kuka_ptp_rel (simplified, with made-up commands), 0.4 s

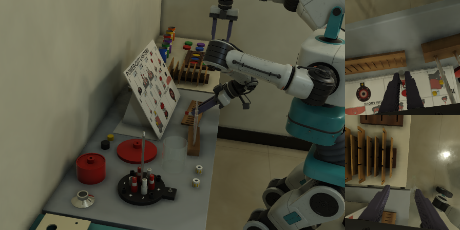R joints 120 29 -124 54 -58 91 92, 590 -303 239, 0 0 -100, -96 -27 0, 58. L joints 102 16 -124 120 -136 86 -48, 495 110 65, 71 20 -68, -27 96 0, 13. Torso joints 289. Base. Camera -83 1420 819, 41 -78 -48, -87 -50 7

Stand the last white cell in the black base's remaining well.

L: PTP_REL {A1 11.78, A2 8.34, A3 5.93, A4 8.01, A5 11.81, A6 1.54, A7 -5.82}
L: GRIP(0.0)
